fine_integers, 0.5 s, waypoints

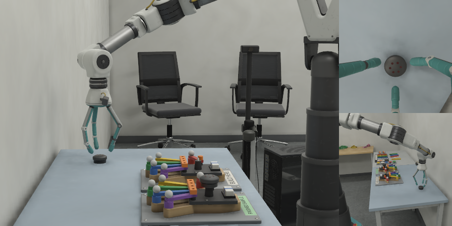R 517 -556 48, 0 0 -100, 56 -83 0, 61, tips 0 -37 199, 32 18 199, -32 18 199. Base. Camera 1692 800 458, -74 -66 -16, -66 75 0
51650,-55568,4823,-29987,-9238,-36,6100,0,-3680,19916,3207,1818,19905,-3219,1834,19940,0,0,0

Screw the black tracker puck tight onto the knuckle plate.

51607,-55535,2050,-29773,-9941,-33,6097,0,-3643,19916,3156,1873,19901,-3276,1833,19943,5,-42,-1
